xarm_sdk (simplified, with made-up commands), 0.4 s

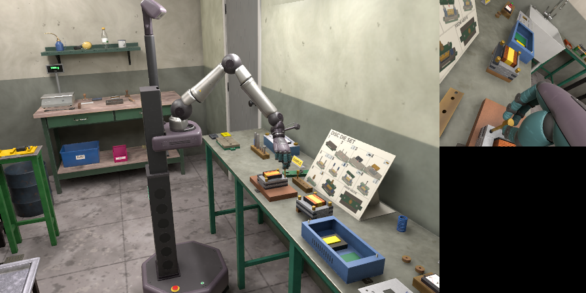R 495 -346 982, -1 -3 -100, -13 -99 4, 5, tips 15 37 124, 24 57 125, 6 57 126, -10 43 56, -22 42 51. Base. Camera -168 -1754 1625, 22 92 -33, 97 -25 -4
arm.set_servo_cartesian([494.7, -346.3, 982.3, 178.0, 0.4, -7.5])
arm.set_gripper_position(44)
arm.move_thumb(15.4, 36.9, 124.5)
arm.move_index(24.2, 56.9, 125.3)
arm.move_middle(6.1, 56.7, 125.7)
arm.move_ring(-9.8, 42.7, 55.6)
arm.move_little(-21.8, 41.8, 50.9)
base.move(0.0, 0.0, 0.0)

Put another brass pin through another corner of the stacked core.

arm.set_servo_cartesian([498.7, -343.5, 961.8, 175.5, 3.2, -7.6])
arm.set_gripper_position(0)
arm.move_thumb(16.3, 49.1, 120.4)
arm.move_index(22.8, 50.8, 123.3)
arm.move_middle(5.8, 49.6, 122.6)
arm.move_ring(-10.0, 42.7, 55.6)
arm.move_little(-21.1, 41.0, 51.6)
